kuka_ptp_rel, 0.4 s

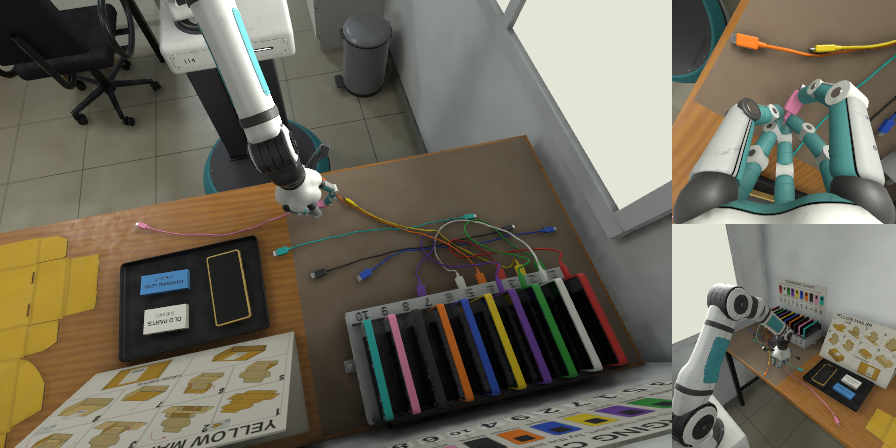R joints -15 35 103 15 41 16, 574 180 865, -1 18 -98, 97 -22 -5, 5, tips 0 -14 145, 38 -13 146, 8 5 145, -3 6 150, -4 -4 150. Torso joints 654. Base. Camera 937 183 1599, -38 6 -92, 20 98 -2

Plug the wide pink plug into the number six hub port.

PTP_REL {A1 0.59, A2 -0.48, A3 0.25, A4 2.15, A5 0.42, A6 -2.16}
GRIP(0.0)
